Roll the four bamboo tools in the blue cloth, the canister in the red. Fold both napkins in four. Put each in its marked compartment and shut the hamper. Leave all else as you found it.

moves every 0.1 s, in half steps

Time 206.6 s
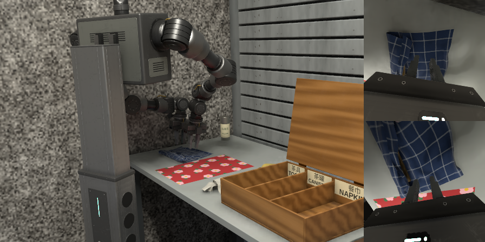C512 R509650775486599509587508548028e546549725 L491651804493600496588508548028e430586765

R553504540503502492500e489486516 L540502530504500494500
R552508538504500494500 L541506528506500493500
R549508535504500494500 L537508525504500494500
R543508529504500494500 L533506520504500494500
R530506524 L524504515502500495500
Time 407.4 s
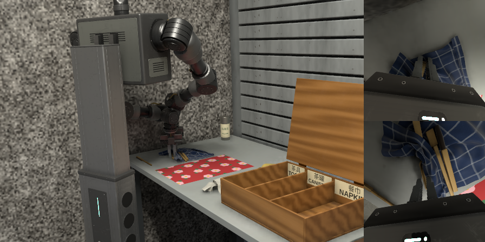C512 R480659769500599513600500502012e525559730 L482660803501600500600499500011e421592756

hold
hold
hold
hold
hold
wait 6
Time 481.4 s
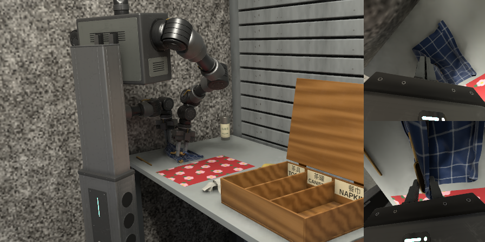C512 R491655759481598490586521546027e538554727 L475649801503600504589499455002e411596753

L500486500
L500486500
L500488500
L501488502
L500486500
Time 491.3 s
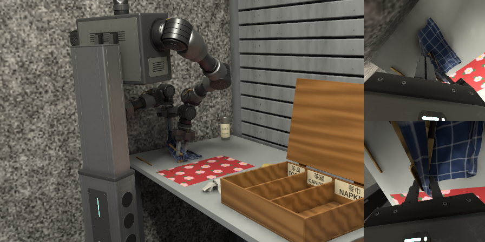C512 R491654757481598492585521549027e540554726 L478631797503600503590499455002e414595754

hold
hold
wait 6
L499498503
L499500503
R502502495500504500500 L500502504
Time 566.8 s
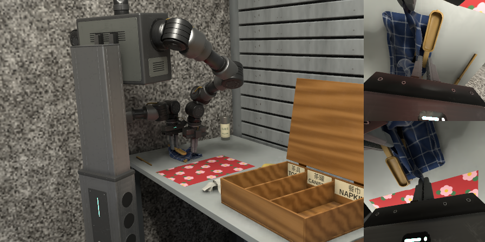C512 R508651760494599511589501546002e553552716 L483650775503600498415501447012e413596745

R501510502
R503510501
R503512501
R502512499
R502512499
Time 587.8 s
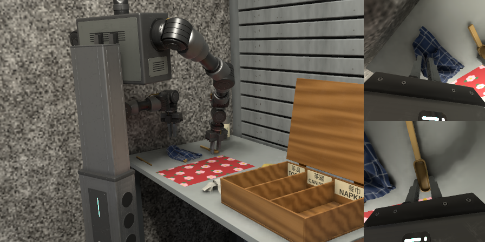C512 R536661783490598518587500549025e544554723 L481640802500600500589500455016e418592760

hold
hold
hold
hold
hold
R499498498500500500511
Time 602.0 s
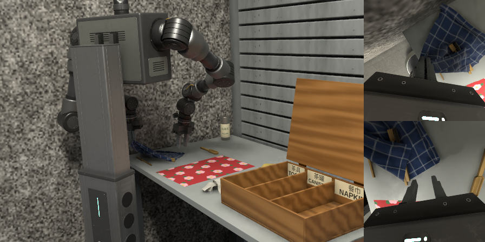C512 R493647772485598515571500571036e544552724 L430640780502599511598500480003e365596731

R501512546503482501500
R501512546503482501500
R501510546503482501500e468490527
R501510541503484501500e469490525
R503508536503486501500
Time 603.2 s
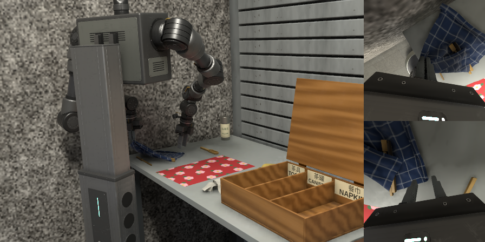C512 R493651787480597513555500583036e533550733 L430640780502599511598500480003e365596731

R498504501499500498500
R498508501498500496500
R496512502495500494500
R497514503494500492500
R495514504494500492500
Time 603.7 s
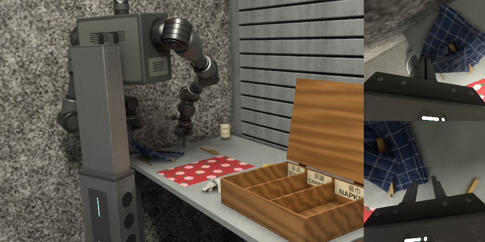C512 R492654788484598510555500583036e527550735 L430640780502599511598500480003e365596731

R497514503494500492500
R496516502496500491500
R496518502496500491500
R496520502497500493500
R498518501
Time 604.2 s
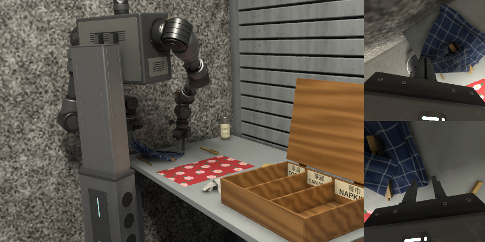C512 R492658788490599507555500583036e516552738 L430640780502599511598500480003e365596731

R498516501499500498500
R500512500
hold
hold
hold
R503500503500500500464
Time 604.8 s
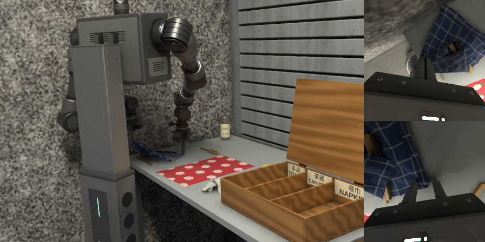C512 R491661788491599506555500583036e513554738 L430640780502599511598500480003e365596731

R504500505
R502500505
R500500504
R502500504
R504500505
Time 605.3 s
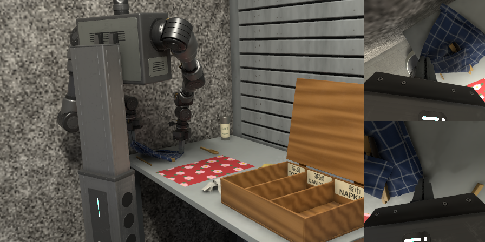C512 R492661790491599506555500583002e511554738 L430640780502599511598500480003e365596731

R504500505
R504500505
R504500505
R504500505
hold
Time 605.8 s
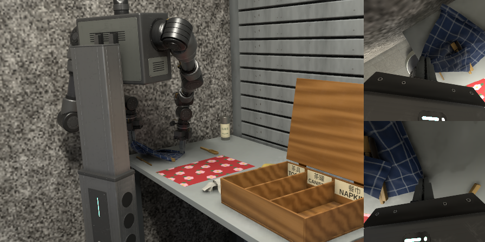C512 R493661791491599506555500583002e509554739 L430640780502599511598500480003e365596731

hold
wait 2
R504500498
R509498496
R510496493
R510496493
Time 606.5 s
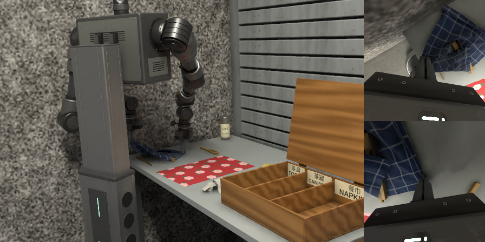C512 R494660790491599506555500583002e511553738 L430640780502599511598500480003e365596731

R511498495
R511498495
R510498493500502500500
R512498492
R510498493
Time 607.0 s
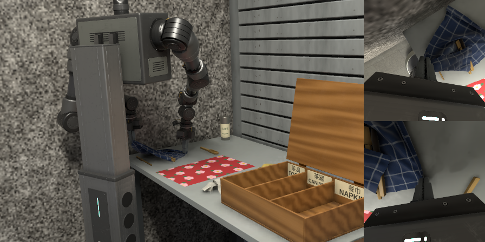C512 R497660789491599506556500583002e516553737 L430640780502599511598500480003e365596731

R511498495500502500500
R510498493500504500500
R510498493
R510498493500502500500
R511500495500504500500 L500500500
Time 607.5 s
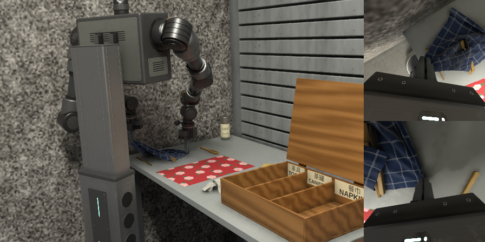C512 R500659787492599506558500582002e521553736 L430640780502599511598500480003e365596731

R511500495500504500500 L503500501
R510500493500504500500 L503500503
R512498492500506500500 L503502503
R511500495 L503502503
R509500496501504502500 L506500504500502500500
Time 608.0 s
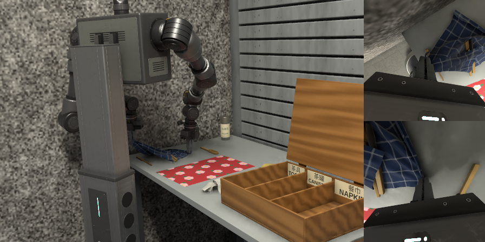C512 R503659786492599507561500579002e524553735 L431641780502599511598500480003e366596732

R511500495500506500500 L508500508
R510500493500506500500 L509502509
R510500493500506500500 L510502509
R511500495500506500500 L510502507
R511500495500506500500 L509502505500502500500
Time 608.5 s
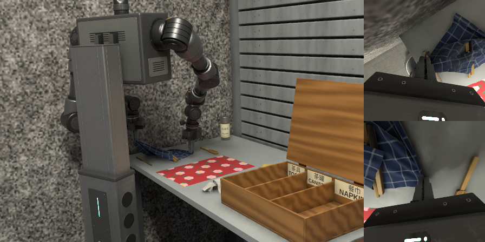C512 R505659784492599507565500576002e528553733 L433641782502599511598500479003e369597733

R510500493500506500500 L508502508
R510500493501506502500 L509502509
R510500493501506502500 L510502507
R511500495500506500500 L510502507500502500500
R511500495 L510502507
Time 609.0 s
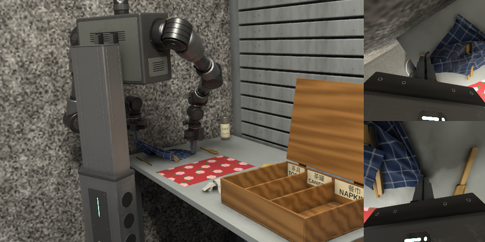C512 R508659783491599508569500573002e531554731 L435642784502599511598500478003e371597734

R508500494500504500500 L508502508
R508500494500506500500 L508502508
R510500493500506500500 L510502507
R511500495500506500500 L510502507500502500500
R511500495500506500500 L510502507
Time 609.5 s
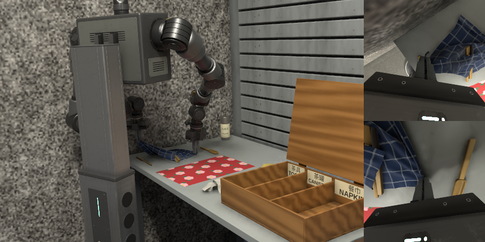C512 R511659782492599509572500569002e534554730 L438643786502599511597500477003e374598736

R510500493500506500500e512494497 L510502507
R510500493500506500500 L510502507
R511498495500506500500 L510502507500502500500
R511500495500506500500 L510502507
R511500495500506500500 L510502507
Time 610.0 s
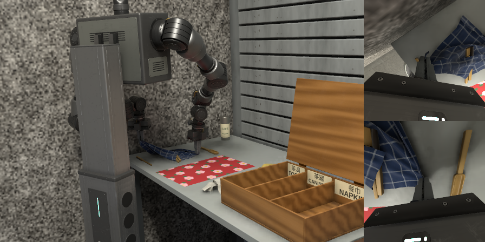C512 R513659780492599509576500565002e537553728 L440643788502599510597500476003e377598737

R511500495501506502500 L510502507500502500500
R512500497 L509502505
R511500495500504500500 L509502505
R511500495502506499500 L510502507
R511500495502506499500 L510502507500502500500
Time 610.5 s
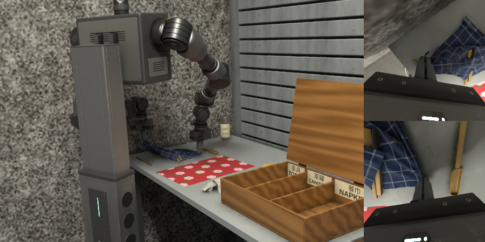C512 R516659779492599509578500562002e540553726 L443644790503599510597500475003e379599739

R511500495500506500500 L509502505
R511500495500506500500 L509502505
R512500497 L509500505
R512500497500504500500 L509500505500502500500
R512500497500506500500 L509502505
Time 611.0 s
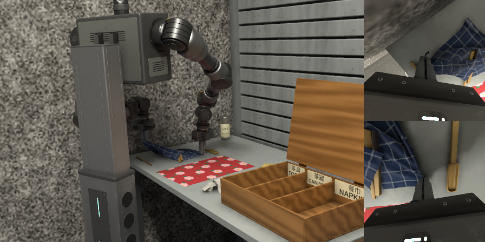C512 R519659778493599511581500558002e542554725 L445644791503599510596500474003e382599740

R511500495500506500500 L509502505
R511500495501504502500 L509502505500502500500
R514500496501504502500 L509502505
R514500496500506500500 L506502504
R512500497 L506500504
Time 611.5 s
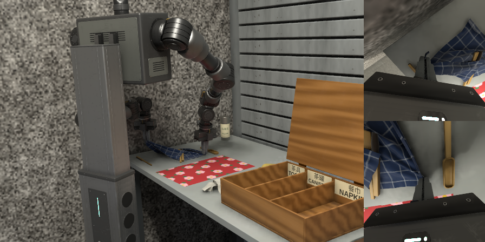C512 R522659777493599511584500554002e544554723 L448645792503599510596500472003e384599741

R509500496500504500500 L506500504
R511500495500506500500 L506500504500502500500
R511500495500506500500 L505502502
R514500496500504500500 L503502503
R512500497502504499500 L503500503
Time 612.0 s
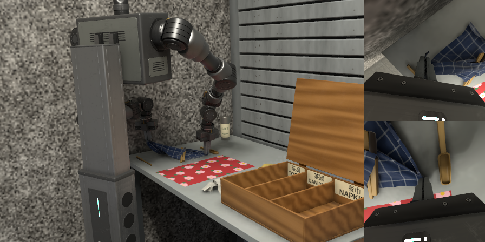C512 R525659776493599511586500551002e546554721 L449646793503599510596500472003e385599742

R512500497502504499500
R509500496500504500500
R507500497500504500500
hold
L500500500
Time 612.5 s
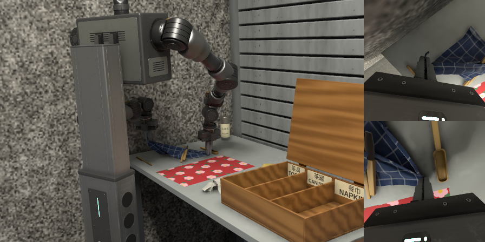C512 R527659775494599512588500548002e548554720 L449645794503599510596500472003e386599742

hold
hold
L500504500
L500510500
L500516500
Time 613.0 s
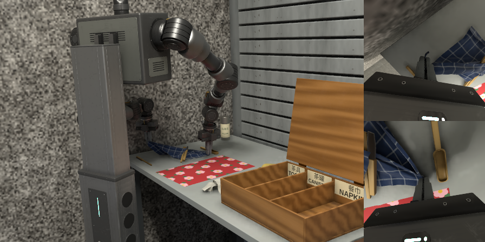C512 R527659775494599512588500548002e548554720 L449647794503599510596500472003e386599742

L499520498
L500520500
L500520500
L500520500
L502520499
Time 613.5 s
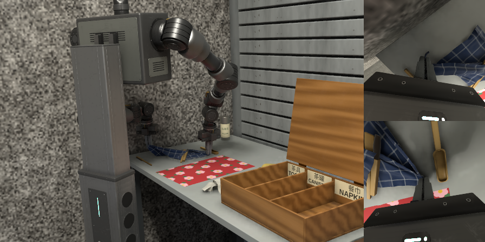C512 R527659775494599512588500548002e548554720 L449652794503599510596500472003e386599741

L500520500
L500520500
L500520500
L502516499
L500512500
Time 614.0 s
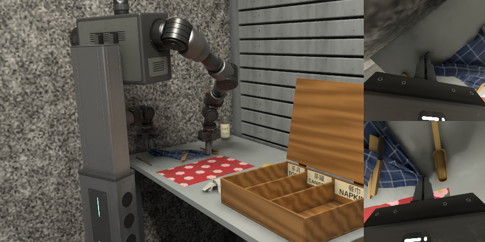C512 R527659775494599512588500548002e548554720 L450657794503599510596500472003e387599741

L500508500
R500500500
hold
hold
R503500501500500500520
R505498502
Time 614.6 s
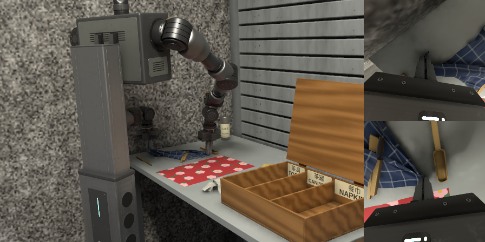C512 R527660776494599512588500548002e548554720 L450658794503599510596500472003e387599741

R506496504
R506494504
R506490504
R505488502
hold
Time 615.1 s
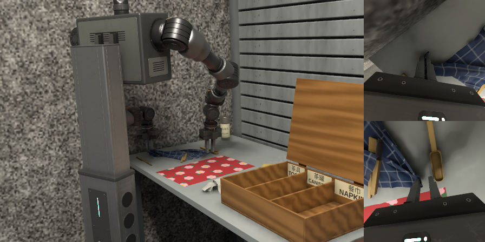C512 R529657776494599512588500548022e548553720 L450658794503599510596500472003e387599741

R500496500 L500500500
hold
hold
hold
R500484500500500500518
R497468497
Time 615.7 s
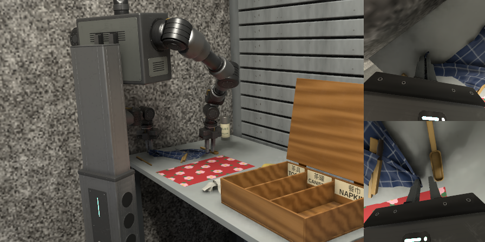C512 R529656776494599512588500548022e549552720 L450658794503599510596500472003e387599741

R485454491497500499500
R472452482495500498500e519472503
R459454477494500496500e510474509
R452462471491500495500
R445468470489500496500
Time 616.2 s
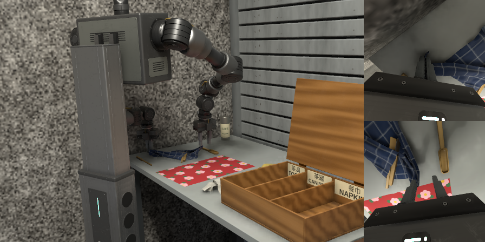C512 R522646772496599509588499548040e553546721 L450658794503599510596500472003e387599741

R445472470489500496500
R450476472489500496500
R458480475492500497500
R467484480495500498500
R476490486495500498500
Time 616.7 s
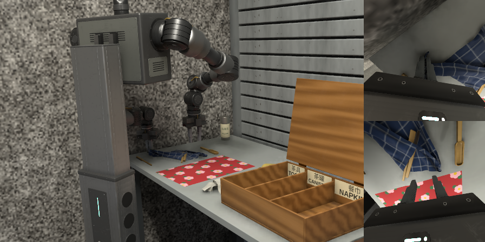C512 R509639765499600502588500548040e549545725 L450658794503599510596500472003e387599741

R488494492
hold
hold
hold
R497504497500504500482
R490506493500510500500
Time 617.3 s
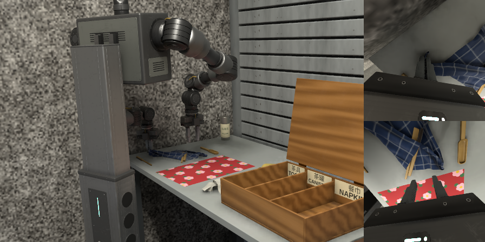C512 R508638764500600500588500547040e548546726 L450658794503599510596500472003e387599741

R484510489500514500500
R482512488500518500500
R481514487500520500500
R483514486500522500500
R483514486500522500500
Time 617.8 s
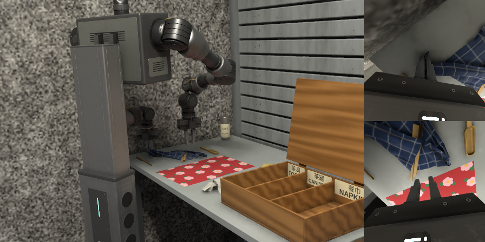C512 R503641761500600500595500532022e546550725 L450658794503599510596500472003e387599741

R484514488500520500500
R481514487500520500500
R481514487500520500500
R481512487500520500500e490510498
R481514487500520500500e493502503
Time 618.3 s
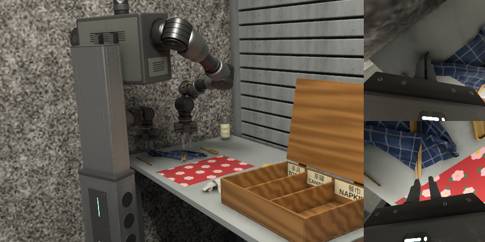C512 R499645758500600500599500515022e543554723 L450658794503599510596500472003e387599741

R481514487500520500500e492498508
R483514486500522500500e493506503
R482516484500520500500
R480524485500518500500
R483532486500512500500
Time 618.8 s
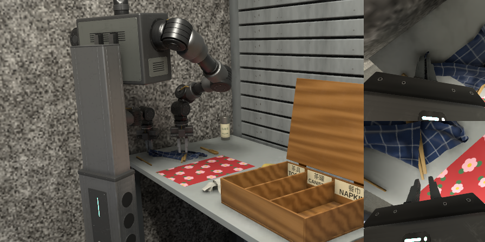C512 R494650754500600500600500495022e541557723 L450658794503599510596500472003e387599741

R487536486500506500500
R491532491
R495522494
R498512496
R499504498
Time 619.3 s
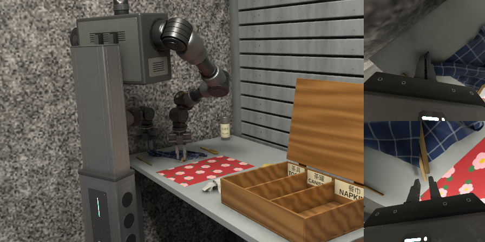C512 R492657751500600500600500493022e538562721 L450658794503599510596500472003e387599741

hold
hold
R500506500
R501512502
R500516500
R500516500
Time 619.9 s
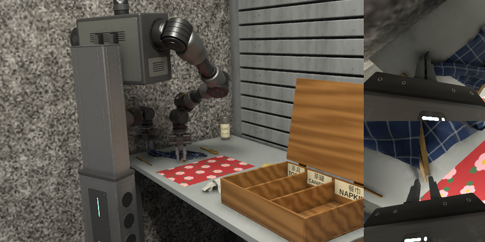C512 R492659752500600500600500493022e537562721 L450658794503599510596500472003e387599741

R500516500
R501514502
R501508502
hold
R500500500
hold
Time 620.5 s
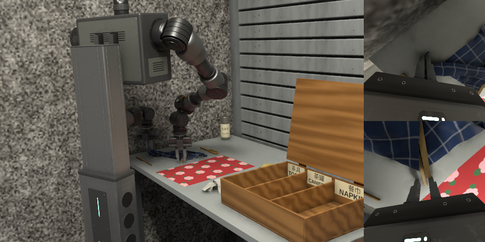C512 R492661752500600500600500493022e536564720 L450658794503599510596500472003e387599741

hold
R500500500500500500478
hold
hold
hold
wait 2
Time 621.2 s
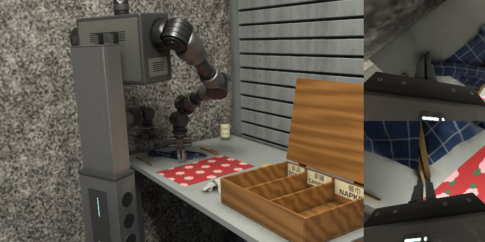C512 R492661752500600500600500493008e536564720 L450658794503599510596500472003e387599741

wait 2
R499498498
R497494499
R496488500
R496486500
R495486498
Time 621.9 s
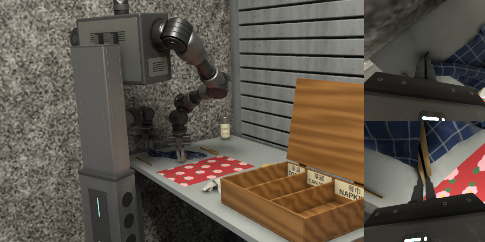C512 R491660752500600500600500493008e536563721 L450658794503599510596500472003e387599741

R496486500
R496486500
R496488500
R496492500
R497494499
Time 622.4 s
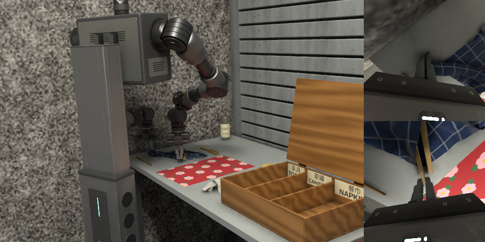C512 R490656752500600500600500493008e537562721 L450658794503599510596500472003e387599741

hold
hold
hold
R499496498500496500500
R501492497500494500500
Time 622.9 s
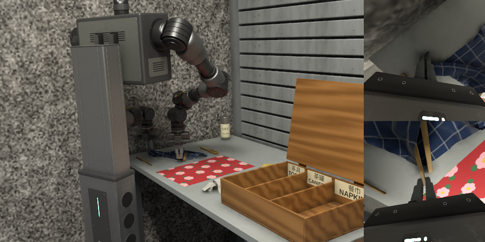C512 R490656751500600500600500495008e537562722 L450658794503599510596500472003e387599741

R505488496500492500500e509486505
R506488493500490500500
R504486494500488500500
R504486494500488500500
R504484494500488500500
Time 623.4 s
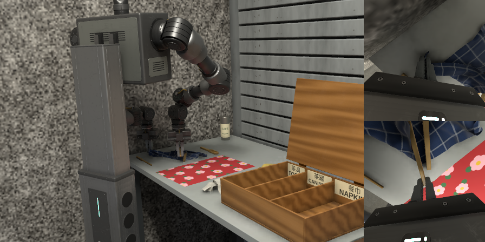C512 R491652750500600500600500504008e539559722 L450658794503599510596500472003e387599741

R503486492500488500500
R503486492500488500500
R504486494498488501500
R504486494498488501500
R504486494500488500500
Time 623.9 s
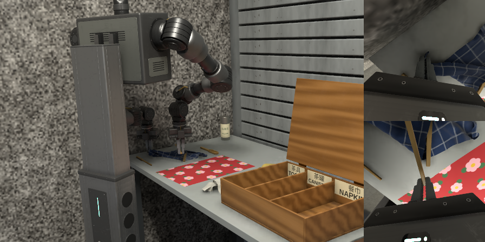C512 R492649748500600500599500514008e542557723 L450658794503599510596500472003e387599741

R503488492500488500500
R503490492500488500500
R501492493500488500500
R500494491500488500500
R499494492500488500500
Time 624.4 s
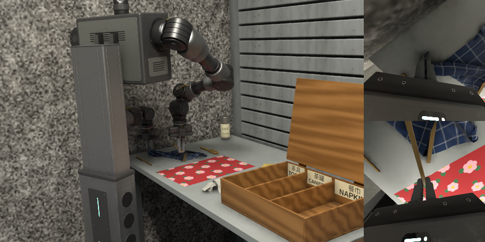C512 R492646746500600500597500526008e543555722 L450658794503599510596500472003e387599741

R499494492500488500500
R499494492500488500500
R499494492500490500500
R499494492500488500500
R499496492500488500500
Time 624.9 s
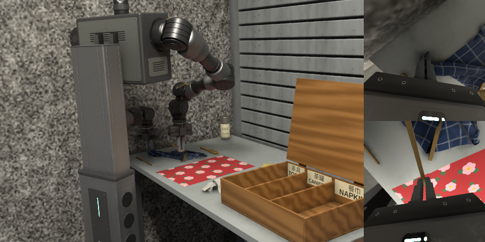C512 R492645744500600500594500535008e544554723 L450658794503599510596500472003e387599741

R500496491500488500500
R500496489500488500500
R498498490500488500500
R496500491500488500500
R495502489500488500500
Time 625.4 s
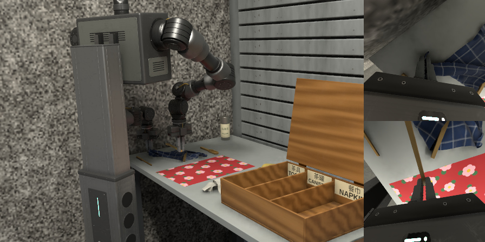C512 R491644742500600500589500546008e545554722 L450658794503599510596500472003e387599741

R494504487500488500500
R494506487500488500500
R494508487500488500500e497500503
R494508487500488500500
R492508488500488500500
